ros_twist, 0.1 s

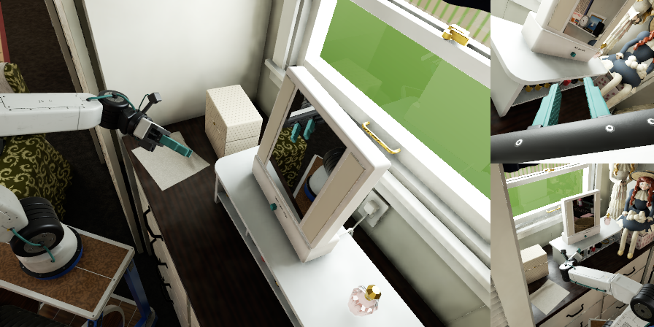R 444 -418 1285, -14 -97 -18, -64 -5 77, 34. Camera -75 -657 1895, 66 10 -75, 27 -96 11

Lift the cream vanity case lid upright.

twist: {linear: {x: 0.195, y: 0.044, z: -0.068}, angular: {x: -0.20, y: -0.68, z: 0.59}}
gripper: {position: 0.034}
